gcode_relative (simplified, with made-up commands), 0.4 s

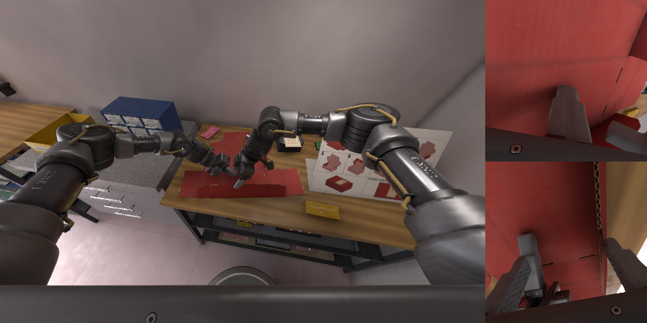R 510 23 73, -1 37 -93, -100 -2 0, 83. L 563 41 16, -1 -69 -72, 0 -72 69, 0. Base. Head 0 50. Camera 125 0 627, 64 0 -77, 0 -100 0

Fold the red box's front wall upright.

T1 G91 G1 X-23.4 Y-42.9 Z-20.0 A-1.6 B0.1 C0.1 S75.7
